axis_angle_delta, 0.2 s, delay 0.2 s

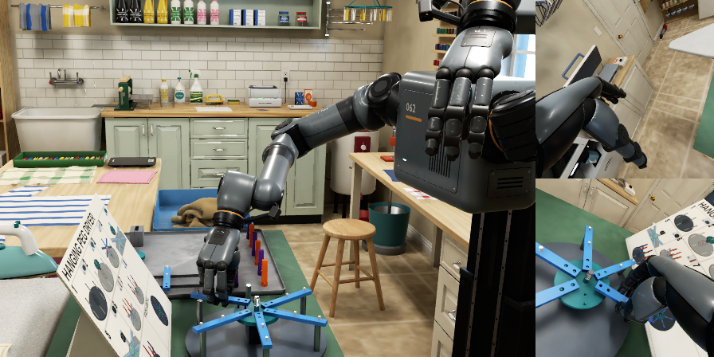R 528 -66 83, -3 2 -100, 66 75 0, 11, tips 16 32 123, 25 59 125, 6 60 124, -14 43 56. L 361 397 480, -1 0 -100, -73 -69 0, 96, tips 17 13 122, 29 -106 123, 6 -107 125, -18 -107 121. Base. Camera 808 1005 605, -32 -92 -24, -95 32 2

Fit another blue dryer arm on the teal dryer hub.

right position: 0.1 0.1 -0.3; rotation: -0.47 -0.76 -0.45 1.1; gripper: 0.0; thumb: 0.3 1.9 -0.6; index: -0.1 -1.2 -0.5; middle: 0.0 -0.7 -0.3; ring: 0.0 0.0 0.0
left position: 0.0 0.0 0.0
base: 0.0 0.0 0.0
